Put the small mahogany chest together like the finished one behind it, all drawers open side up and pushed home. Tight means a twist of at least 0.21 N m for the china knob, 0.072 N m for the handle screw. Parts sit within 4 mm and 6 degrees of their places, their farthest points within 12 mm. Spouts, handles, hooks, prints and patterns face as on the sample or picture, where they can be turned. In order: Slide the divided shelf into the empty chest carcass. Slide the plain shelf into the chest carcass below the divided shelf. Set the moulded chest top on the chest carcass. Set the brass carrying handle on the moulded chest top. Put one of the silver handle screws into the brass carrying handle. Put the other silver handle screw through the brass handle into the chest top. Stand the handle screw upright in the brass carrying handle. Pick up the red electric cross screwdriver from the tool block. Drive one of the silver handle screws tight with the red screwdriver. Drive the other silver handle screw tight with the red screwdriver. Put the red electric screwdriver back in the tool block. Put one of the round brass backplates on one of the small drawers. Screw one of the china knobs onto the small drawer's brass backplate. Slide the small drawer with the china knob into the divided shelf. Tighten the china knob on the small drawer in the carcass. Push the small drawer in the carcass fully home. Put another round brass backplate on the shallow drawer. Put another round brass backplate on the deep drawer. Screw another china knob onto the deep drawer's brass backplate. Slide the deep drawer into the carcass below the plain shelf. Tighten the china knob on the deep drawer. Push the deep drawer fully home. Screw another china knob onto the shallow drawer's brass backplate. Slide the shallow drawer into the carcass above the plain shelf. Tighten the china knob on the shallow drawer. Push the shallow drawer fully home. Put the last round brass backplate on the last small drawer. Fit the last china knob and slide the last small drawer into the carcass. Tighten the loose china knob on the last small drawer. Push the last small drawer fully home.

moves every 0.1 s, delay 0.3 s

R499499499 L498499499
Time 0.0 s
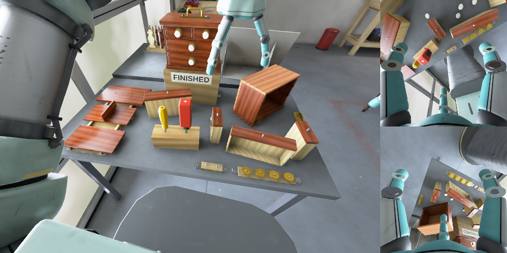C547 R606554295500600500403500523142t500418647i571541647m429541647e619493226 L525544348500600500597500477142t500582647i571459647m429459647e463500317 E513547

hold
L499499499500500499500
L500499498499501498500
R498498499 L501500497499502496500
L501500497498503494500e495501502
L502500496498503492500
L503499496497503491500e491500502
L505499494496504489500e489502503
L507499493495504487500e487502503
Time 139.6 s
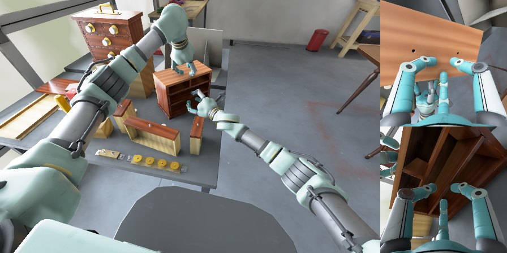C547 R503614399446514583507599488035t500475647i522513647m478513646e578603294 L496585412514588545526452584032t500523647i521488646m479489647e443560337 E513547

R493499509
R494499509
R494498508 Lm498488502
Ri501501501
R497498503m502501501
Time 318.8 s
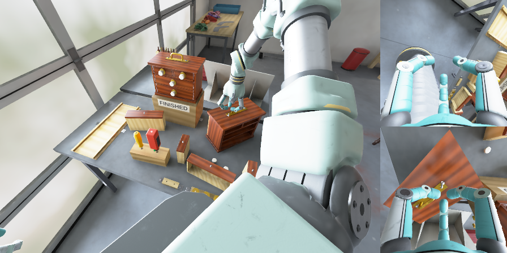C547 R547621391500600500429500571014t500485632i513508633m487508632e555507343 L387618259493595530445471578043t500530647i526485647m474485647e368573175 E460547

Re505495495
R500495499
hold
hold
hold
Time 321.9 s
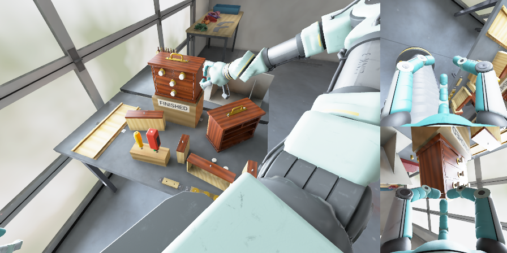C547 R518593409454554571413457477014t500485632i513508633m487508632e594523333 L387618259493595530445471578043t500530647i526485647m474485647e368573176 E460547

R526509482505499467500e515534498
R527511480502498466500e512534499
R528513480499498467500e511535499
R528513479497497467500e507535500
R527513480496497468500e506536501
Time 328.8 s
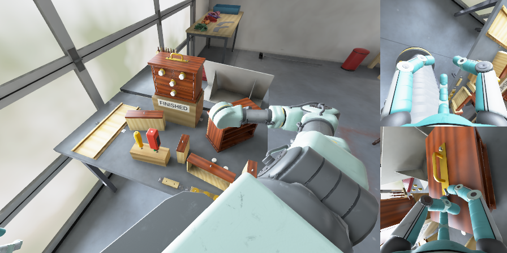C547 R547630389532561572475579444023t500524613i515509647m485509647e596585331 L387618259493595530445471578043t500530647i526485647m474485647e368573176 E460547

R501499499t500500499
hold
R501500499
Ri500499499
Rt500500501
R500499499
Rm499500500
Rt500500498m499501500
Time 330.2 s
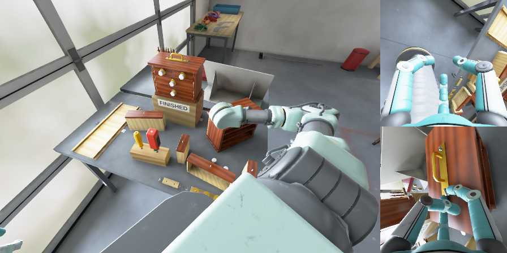C547 R547630389532561572475579444020t500524613i513507646m487507647e596586331 L386618259493595530445471578043t500530647i526485647m474485647e368573176 E460547

Rt500500499i497499501m503499500
Ri496499500m504498499
Rm505498499
Ri495500498m505498498
Rt500500501i495501498m505499497
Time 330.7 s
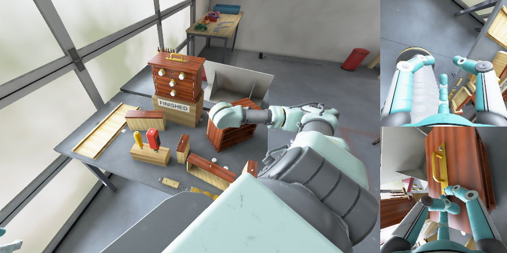C547 R547630389532561572475579444017t500524614i511506647m489506647e596586331 L387618260493595530445471578043t500530647i526485647m474485647e368573176 E460547

Ri497502498m504501498
hold
hold
R501497499
R501495499
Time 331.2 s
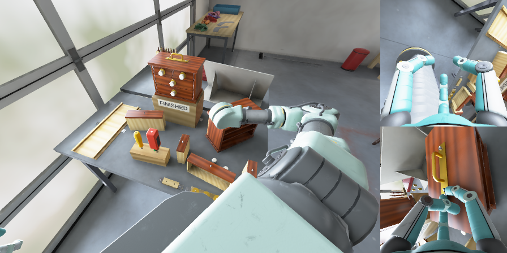C547 R547630389532561572475579444016t500524614i511507647m490506647e596586331 L387618259493595530445471578043t500530647i526485647m474485647e368573176 E460547

R501493499
R500493499
R500494499
hold
hold
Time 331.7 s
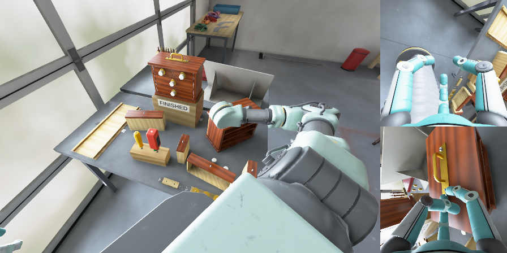C547 R547629389532561572475579444017t500524614i511508647m490507647e596585331 L387618259493595530445471578043t500530647i526485647m474485647e368573176 E460547

hold
R501497499495501503500
R501495500489502506500
R502493501483503509500
R502493501480503511500
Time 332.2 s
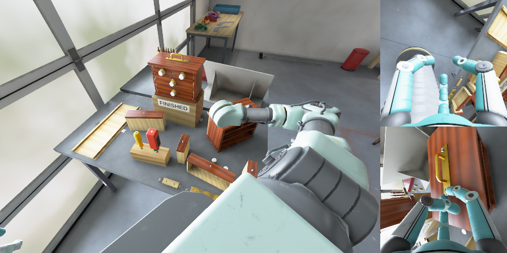C547 R547628389532562571474578443017t500524614i511508647m490507647e596584332 L387618259493595530445471578043t500530647i526485647m474485647e368573176 E460547

R502493501479504512500
R502493502478504512500
R502494503478504512500
R503495504478504513500
R504496505478504513500
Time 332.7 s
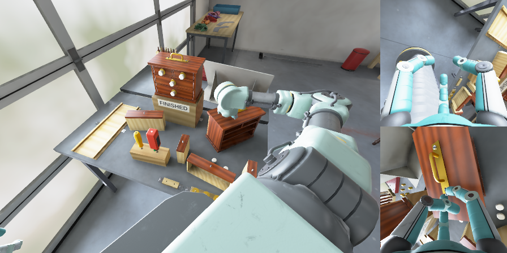C547 R547627390523585547460552425017t500524614i511508647m490507647e598575333 L387618259493595530445471578043t500530647i526485647m474485647e368573176 E460547

R505497506479504513500
R505498507479504512500
R505499507479503512500
R505499507478503512500
R505499506478503512500
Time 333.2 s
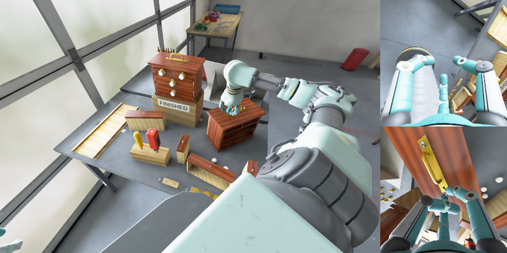C547 R548626391509598520449522417017t500524614i511508647m490507647e597572335 L387618259493595530445471578043t500530647i526485647m474485647e368573176 E460547

R505499506478504512500
R504499506479504512500
R504499506481504511500
R504499505483503509500
R503499502489502506500
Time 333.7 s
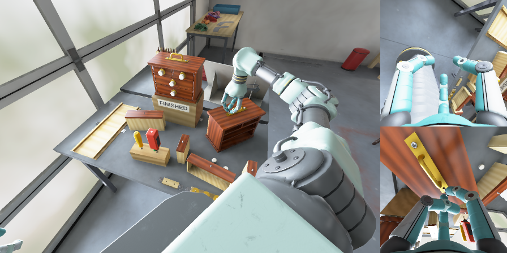C547 R550626394492599488444485418017t500524614i511508647m490507647e589576340 L387618259493595530445471578043t500530647i526485647m474485647e368573176 E460547

R501499500
hold
hold
hold
hold
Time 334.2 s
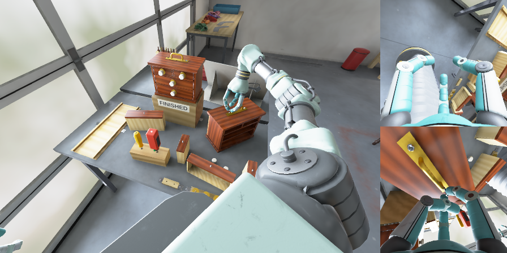C547 R550626395483595473444468424017t500524614i511508647m490507647e583577344 L387618259493595530445471578043t500530647i526485647m474485647e368573176 E460547

R500500499497500501500
R499501500495500503500
R499503500494500503500
R499503500
hold
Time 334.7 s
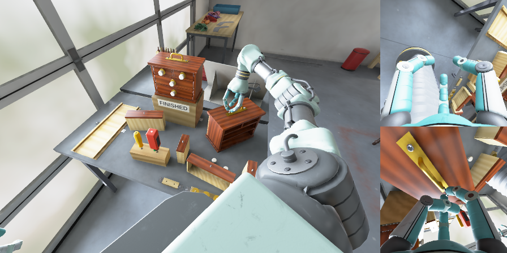C547 R550627395481593470445464425017t500524614i511508647m490507647e581577345 L387618259493595530445471578043t500530647i526485647m474485647e368573176 E460547

R500500498
hold
hold
hold
hold
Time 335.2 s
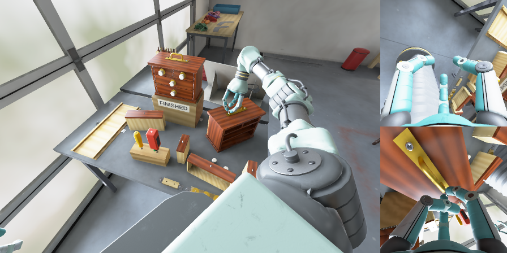C547 R550628395480592467445462426017t500524614i511508647m490507647e579577346 L387618259493595530445471578043t500530647i526485647m474485647e368573176 E460547

R500499499
R500500499
R500501498
R500501498
R500501498
hold
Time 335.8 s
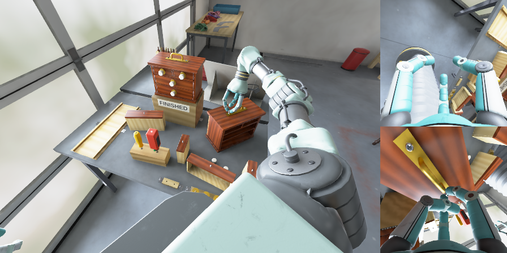C547 R550628395480592468445462426017t500524614i511508647m490507647e579578346 L387618259493595530445471578043t500530647i526485647m474485647e368573176 E460547

hold
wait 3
R500498498
R500497497
hold
hold
